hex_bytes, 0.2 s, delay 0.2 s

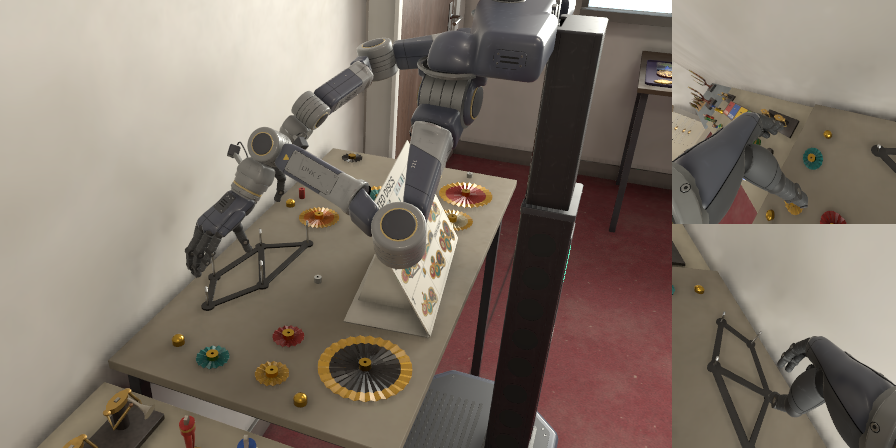R -167 754 1420, 0 100 0, -100 0 -9, 40, tips 15 20 124, 24 74 125, 6 75 125, -10 40 66, -21 39 60. L -223 715 1100, 0 100 0, 83 0 56, 96, tips 15 12 123, 21 -106 124, 4 -106 125, -13 -107 122, -28 -104 102. Base. Camera 1735, 0 50 86, 100 0 0

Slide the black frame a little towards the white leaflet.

86F8639AD8058147DF964800800800800800800800800800800800800800800800800800800800800800000800800800800800800800800800800800800800800800800800800
